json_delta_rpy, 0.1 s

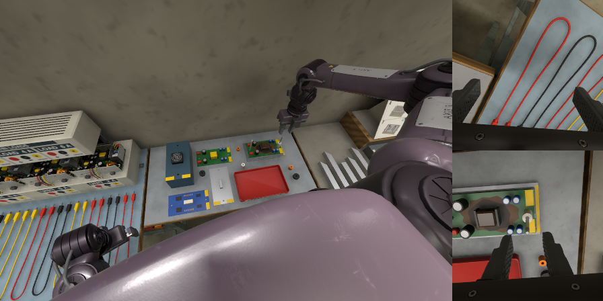R 451 -469 151, 0 0 -100, -23 -97 0, 35. L 279 289 132, 10 15 -98, -18 97 13, 110. Base. Camera 118 -30 747, 49 -21 -85, -39 -92 0

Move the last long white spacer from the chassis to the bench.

{}
